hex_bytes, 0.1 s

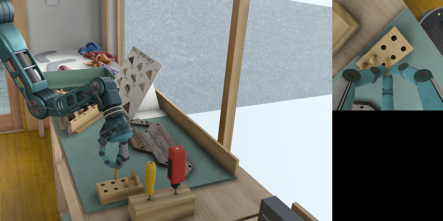R -131 599 968, -1 100 -1, -66 0 75, 6, tips 0 -11 152, 11 6 152, -9 5 152. Base. Camera 725, 2 39 92, 100 -4 0

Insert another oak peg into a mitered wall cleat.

72F9338097FB805750FC4800800800800800800800800800800800800
